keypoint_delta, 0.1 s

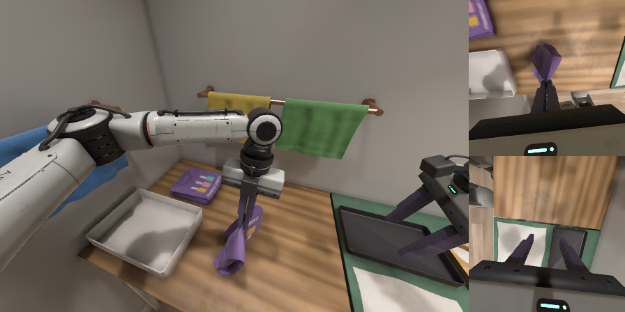R 371 345 188, -5 99 11, 34 -9 94, 69. L 24 378 239, -11 98 -14, 95 6 -30, 4. Base. Head 10 35. Camera 1358, 0 57 82, 100 0 0

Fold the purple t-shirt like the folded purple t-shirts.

R500500500499500500500500500 L492475505501499504510501500 B500500500 E501500
